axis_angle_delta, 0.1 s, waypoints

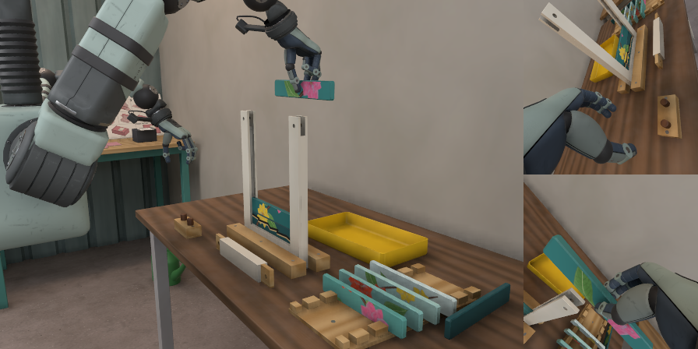R 556 -123 400, 1 0 -100, 100 0 1, 6, tips 13 30 105, 20 48 105, 5 48 105, -9 36 47. L 434 318 198, -1 0 -100, -71 70 1, 52, tips 13 -7 104, 19 -72 105, 6 -71 105, -8 -34 55. Base. Camera 23 -905 422, 47 85 -21, 87 -49 -3

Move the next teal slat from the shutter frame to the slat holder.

right position: -0.1 -7.9 -0.2; rotation: -0.28 -0.90 -0.33 0.3; gripper: 0.0; thumb: 0.1 1.0 -0.3; index: 0.0 -0.4 -0.1; middle: 0.0 -0.5 -0.2; ring: 0.0 0.0 0.0
left position: 0.0 0.1 0.0; rotation: 0.10 0.87 0.49 0.4; gripper: 5.2; thumb: 0.0 0.0 0.0; index: 0.1 -0.1 0.0; middle: 0.0 0.0 -0.1; ring: 0.0 0.0 0.0
base: 0.0 0.0 0.0
